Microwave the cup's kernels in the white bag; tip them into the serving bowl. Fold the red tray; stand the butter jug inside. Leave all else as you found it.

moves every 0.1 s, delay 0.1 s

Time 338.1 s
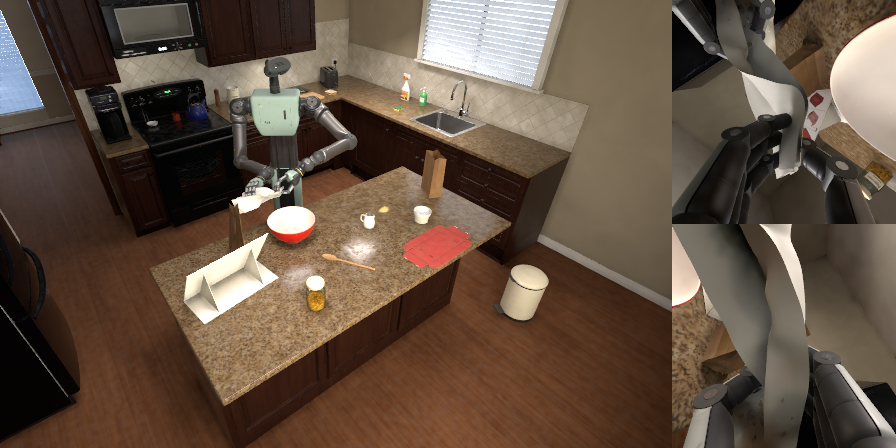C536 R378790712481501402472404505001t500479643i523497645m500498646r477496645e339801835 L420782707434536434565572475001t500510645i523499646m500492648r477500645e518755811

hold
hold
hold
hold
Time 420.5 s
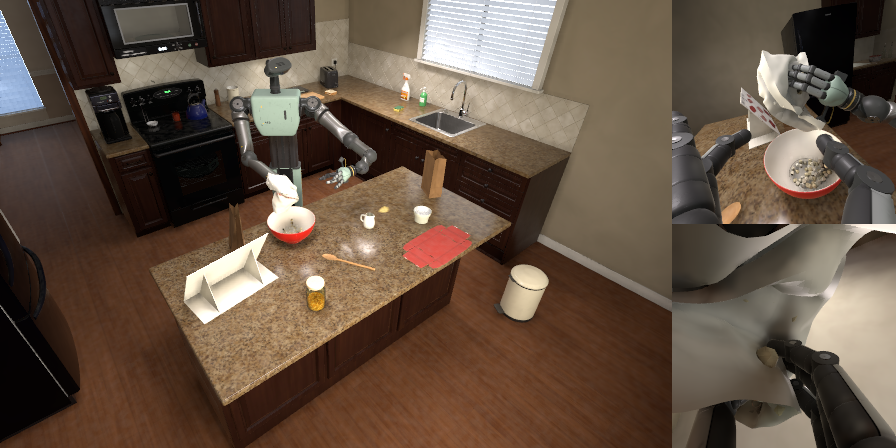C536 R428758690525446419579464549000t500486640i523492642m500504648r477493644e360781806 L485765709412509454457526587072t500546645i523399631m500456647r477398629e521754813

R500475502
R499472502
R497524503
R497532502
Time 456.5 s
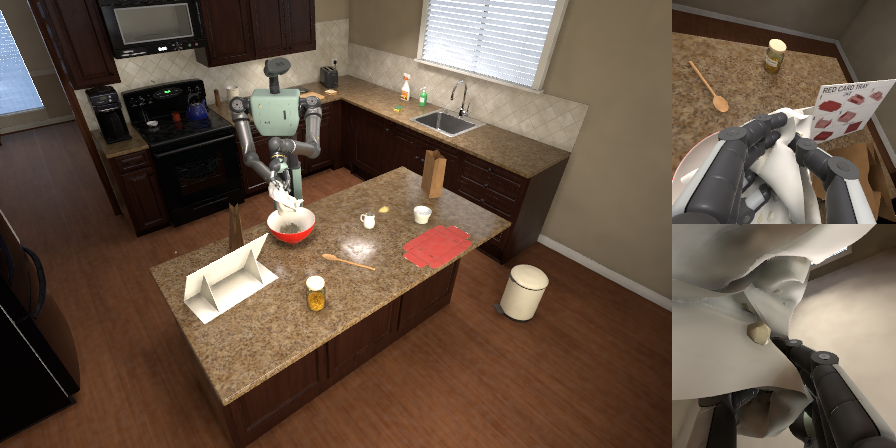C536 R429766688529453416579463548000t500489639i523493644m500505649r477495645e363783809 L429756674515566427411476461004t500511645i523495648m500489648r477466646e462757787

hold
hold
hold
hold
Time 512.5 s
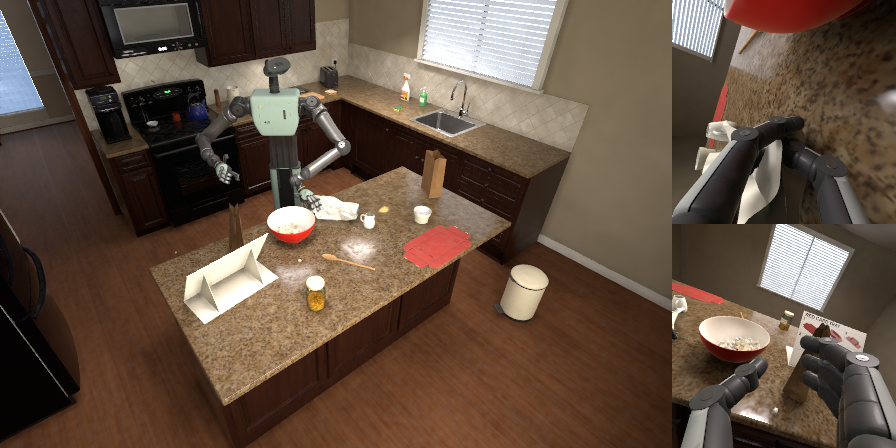C536 R351775733565509424433458438036t500473645i523526646m500526647r477526647e275774858 L466837741553551433442580515000t500496641i523511641m500483652r477479645e508763807

L500500501
L501500501
hold
hold
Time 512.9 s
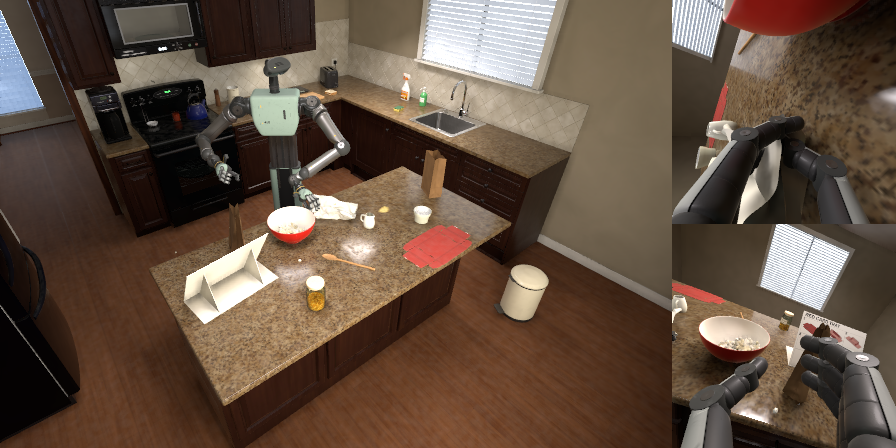C536 R351775733565509424433458438036t500473645i523526646m500526647r477526647e275774858 L465837742553551433442580515000t500496641i523511641m500483652r477479645e508763807

Lt500488493i500499501m500529488
Lt500500498i500489503m500518492
Lt500518503i500476505m500500496r500499501
Lt500525504i500472505m500495495r500498502
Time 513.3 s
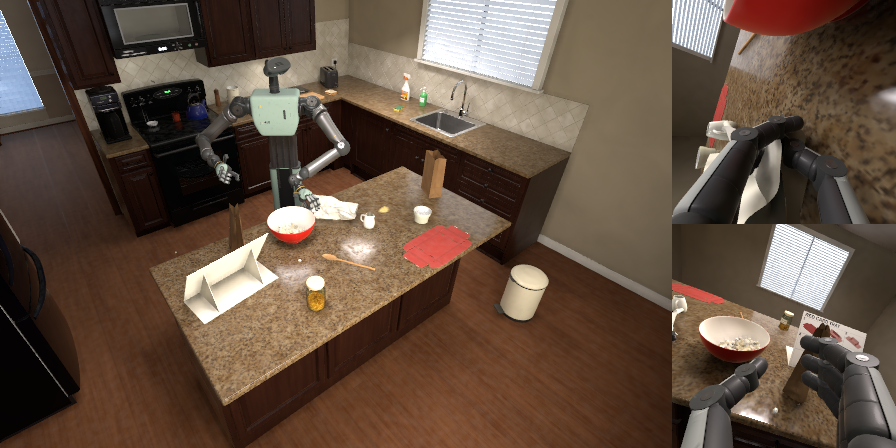C536 R351775733565509424433458438036t500473645i523526646m500526647r477526647e275774858 L465837742553551433442580515000t500496641i523509642m500483652r477479645e508763807

Lt500528504i500478503m500493495
Lt500518502i500479502m500494496
Lt500509501i500483501m500498497
Li500486501m500500498
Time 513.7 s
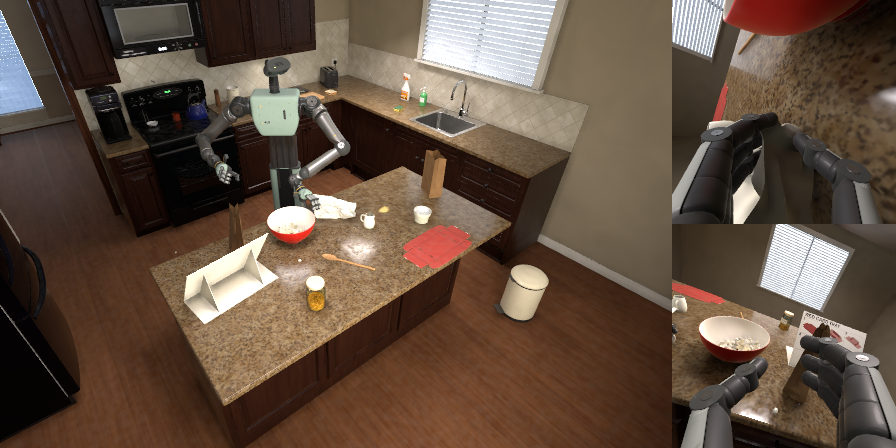C536 R351775733565509424433458438036t500473645i523526646m500526647r477526647e275774858 L465837742553551433442580515029t500522645i523482646m500475647r477477647e508763807

Lt500500501i500490500m500502498
Lt500499500i500494500m500504499
Lt500499500i500498501
Li500501501m500504500
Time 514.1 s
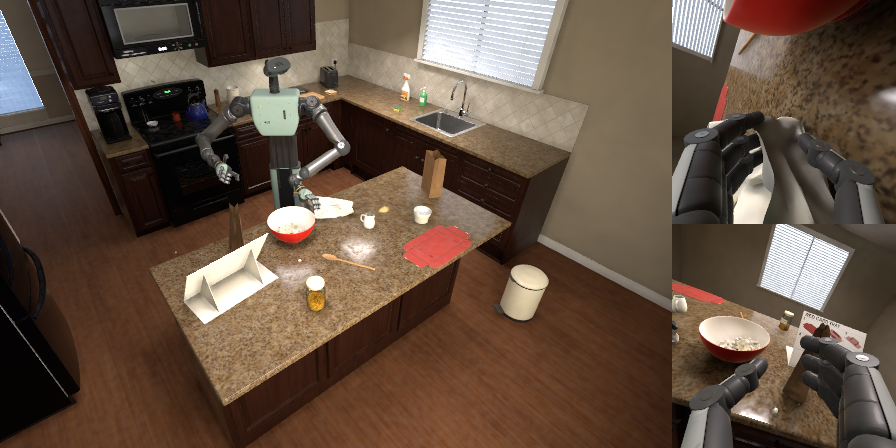C536 R351775733565509424433458438036t500473645i523526646m500526647r477526647e275774858 L465837742553551433442580515033t500525645i523470646m500474645r477477647e508763807

Lt500496499i500499500m500498501r500502500
Lt500491497i500504499m500500501r500505499
Lt500486495i500507498m500503500r500508498
Lt500489497
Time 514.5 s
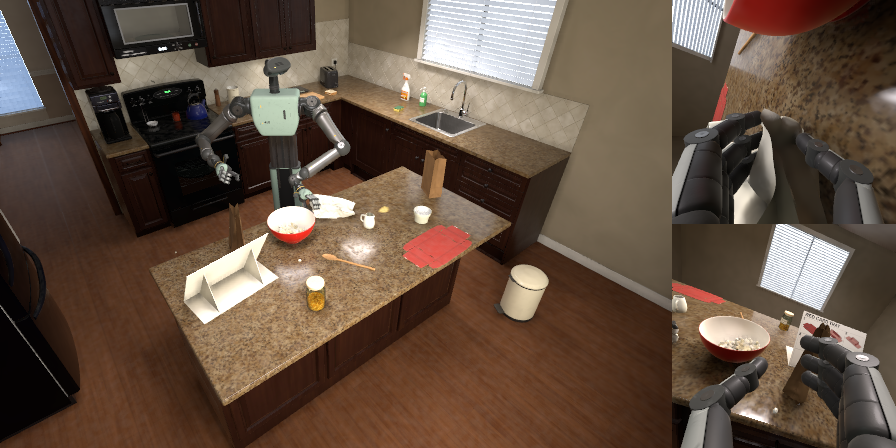C536 R351775733565509424433458438036t500473645i523526646m500526647r477526647e275774858 L465837742553551433442580515028t500521644i523470647m500476646r477479646e508763807

Lt500494499
Lt500499501i500501500m500501500r500501500
L501499502t500502502i500500501r500500501
Lt500503502m500500501
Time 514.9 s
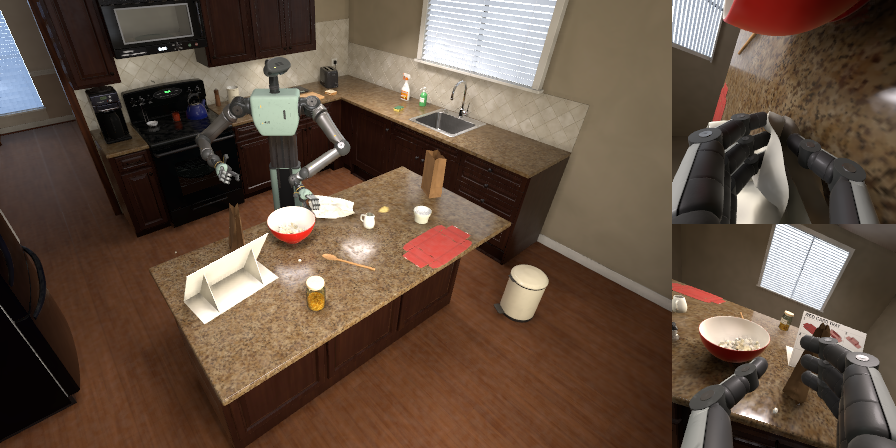C536 R351775733565509424433458438036t500473645i523526646m500526647r477526647e275774858 L465837742553551433442580515015t500512642i523475645m500479645r477484645e508763807

hold
Lt500502501
hold
hold
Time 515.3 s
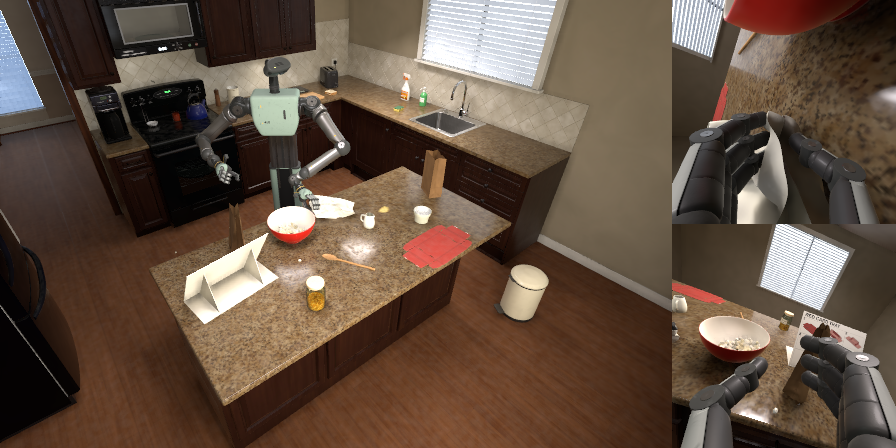C536 R351775733565509424433458438036t500473645i523526646m500526647r477526647e275774858 L465837742553551433442580515018t500515644i523475646m500479646r477484646e508763807

hold
Le498497496
Lt500501500e497495494
Le496496494
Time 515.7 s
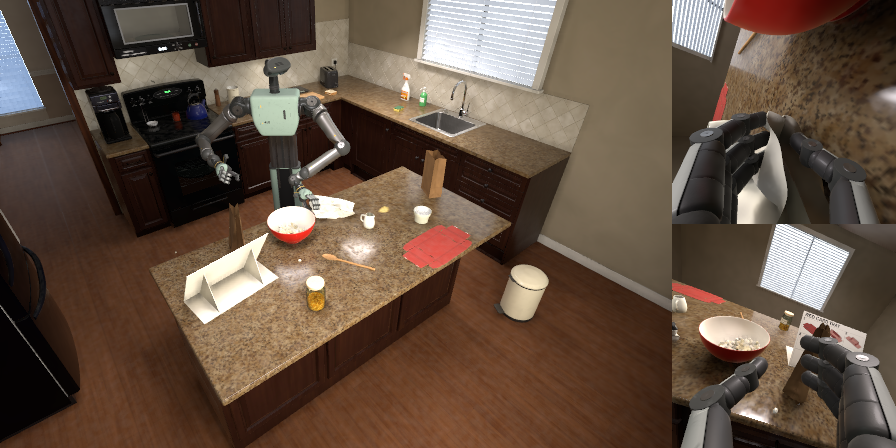C536 R351775733565509424433458438036t500473645i523526646m500526647r477526647e275774858 L465837742553551433442580515019t500516644i523475646m500479646r477484646e508762807

L501500501
Lm500499500e495499496
L501500502e492498493
L500499502500500500500e492499493
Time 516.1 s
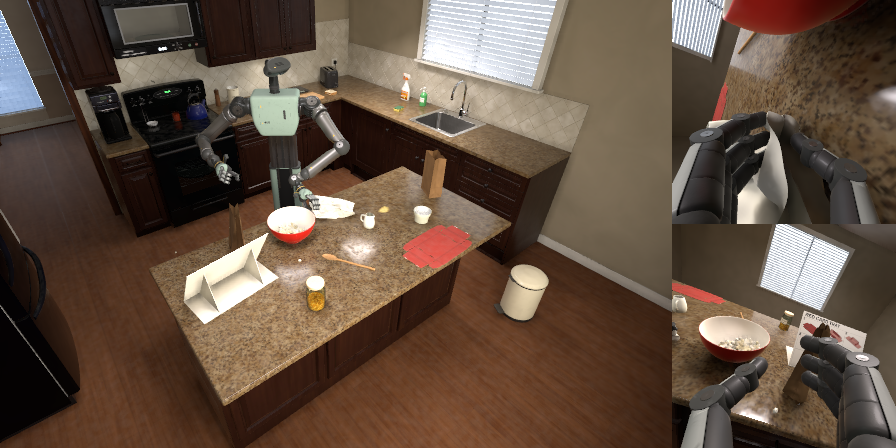C536 R351775733565509424433458438036t500473645i523526646m500526647r477526647e275774858 L465837742553551433442580515020t500516644i523475646m500479646r477484646e507761804

Le492501495
L492492500
L477481499
L473470499501500500500
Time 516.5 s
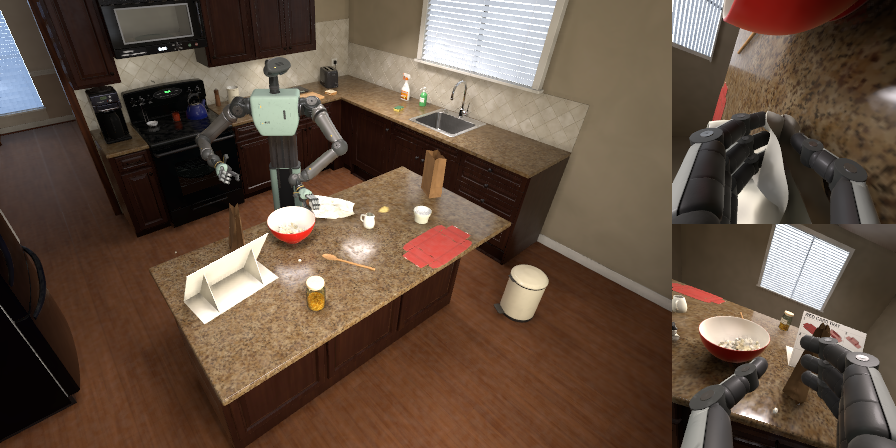C536 R351775733565509424433458438036t500473645i523526646m500526647r477526647e275774858 L464835742553551433442580515021t500516644i523475646m500478646r477484646e503760801

L481462500
L491458501t500508500i500502500r500494500
L498457501
L501456499499500500500e508480495
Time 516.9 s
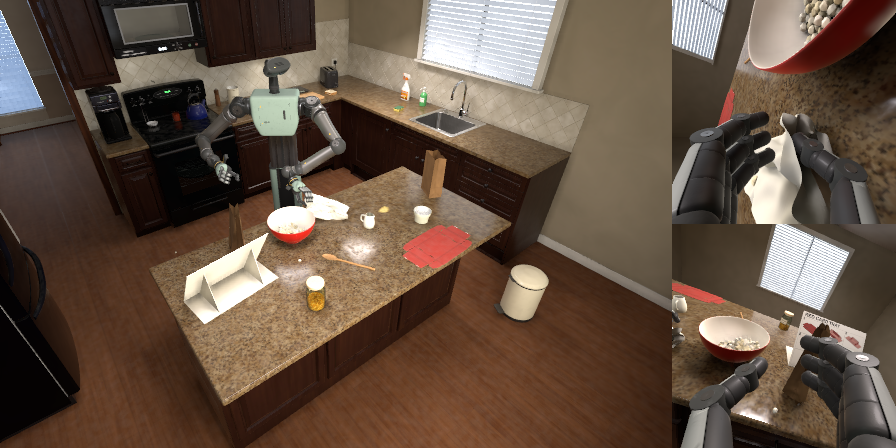C536 R351775733565509424433458438036t500473645i523526646m500526647r477526647e275774858 L455820742553552433442580516022t500518644i523475646m500478646r477483646e502755798

L502456497498501501500
L501459490494505503500
L500463483490510505500
L500466477488513506500
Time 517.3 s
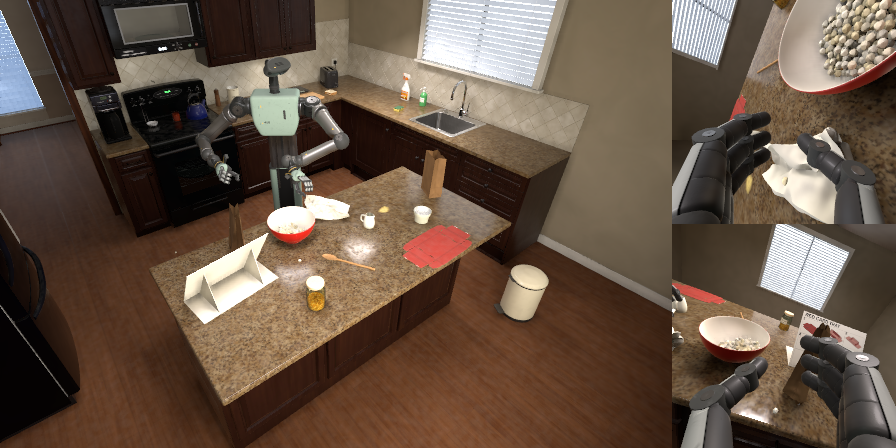C536 R351775733565509424433458438036t500473645i523526646m500526647r477526647e275774858 L455801739549550429441579515028t500524644i523477646m500478646r477478646e507746797

L501467474487514507500
L501469473486515508500
L500470473485516508500
L500470473485516508500e510466504
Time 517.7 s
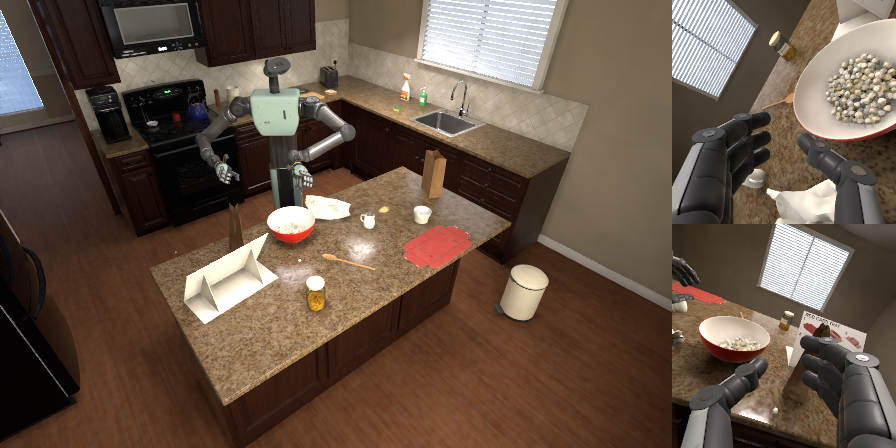C536 R351775733565509424433458438036t500473645i523526646m500526647r477526647e275774858 L454787727528539412436575513029t500524644i523477646m500478646r477478646e516733800

L500469473486515508500
L499470474486515508500
L500469472486515508500e517509518
L500469472486516508500e517515518
